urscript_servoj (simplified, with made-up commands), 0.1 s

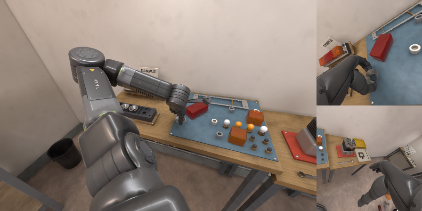R joints 122 26 -71 102 -95 107 -106, 433 -57 337, 0 0 -100, 100 0 0, 96, tips 15 -12 123, 21 106 124, 4 106 125, -13 107 122, -28 104 102. L joints 36 111 -47 136 54 -75 108, 304 490 44, 0 0 -100, -46 -89 0, 45, tips 15 -15 124, 24 -75 125, 6 -75 125, -10 -40 63, -22 -40 56. Torso joints 247. Base. Head 69 36. Camera 65 84 484, 25 76 -61, 93 -36 -8
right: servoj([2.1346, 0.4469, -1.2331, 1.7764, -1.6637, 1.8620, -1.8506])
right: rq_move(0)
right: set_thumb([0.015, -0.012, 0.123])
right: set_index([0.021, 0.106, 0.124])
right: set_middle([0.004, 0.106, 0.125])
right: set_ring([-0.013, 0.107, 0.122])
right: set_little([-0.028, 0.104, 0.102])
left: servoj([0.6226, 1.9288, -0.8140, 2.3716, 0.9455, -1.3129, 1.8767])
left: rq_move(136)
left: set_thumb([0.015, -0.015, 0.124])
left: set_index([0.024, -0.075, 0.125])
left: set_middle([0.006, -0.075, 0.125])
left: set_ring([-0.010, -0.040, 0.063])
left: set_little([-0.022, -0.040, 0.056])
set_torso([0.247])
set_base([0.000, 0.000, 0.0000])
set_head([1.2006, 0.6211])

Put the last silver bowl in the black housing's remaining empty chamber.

left: servoj([0.6985, 2.1837, -0.9985, 2.3719, 0.9770, -0.9864, 1.7146])
left: rq_move(175)
left: set_thumb([0.016, -0.021, 0.124])
left: set_index([0.024, -0.072, 0.125])
left: set_middle([0.006, -0.072, 0.125])
left: set_ring([-0.010, -0.041, 0.062])
left: set_little([-0.021, -0.040, 0.056])
set_base([0.000, 0.000, -0.0001])
